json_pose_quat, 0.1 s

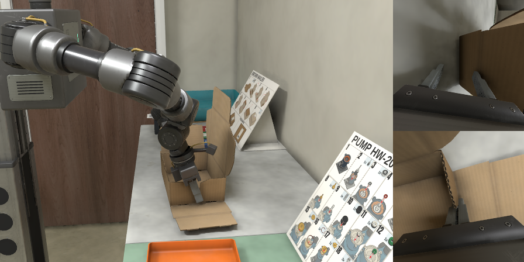R 495 -242 23, 31 4 -95, 9 -100 -1, 2. L 455 63 49, 25 -76 -60, -17 -64 75, 68. Base. Camera 402 -1291 536, 8 96 -28, 100 -9 -2
{"right": {"position": [0.495, -0.242, 0.023], "rotation": [0.011, -0.986, -0.043, -0.158], "gripper": 0.002}, "left": {"position": [0.455, 0.063, 0.049], "rotation": [0.422, 0.893, -0.025, 0.150], "gripper": 0.068}, "base": [0.000, 0.000, 0.000]}

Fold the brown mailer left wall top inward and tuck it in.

{"right": {"position": [0.495, -0.243, 0.019], "rotation": [0.009, -0.987, -0.041, -0.157], "gripper": 0.000}, "left": {"position": [0.459, 0.049, 0.065], "rotation": [0.380, 0.907, -0.031, 0.176], "gripper": 0.094}}
